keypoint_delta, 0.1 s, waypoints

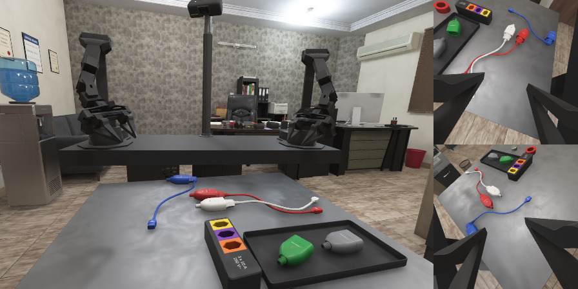R -267 102 578, 66 71 -23, -39 7 -92, 56. L 274 115 657, -59 76 -26, -39 1 92, 62. Camera 296, 1 20 98, 100 -3 0

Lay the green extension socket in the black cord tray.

R500500500500500500501500500 L500498502501501502501501502
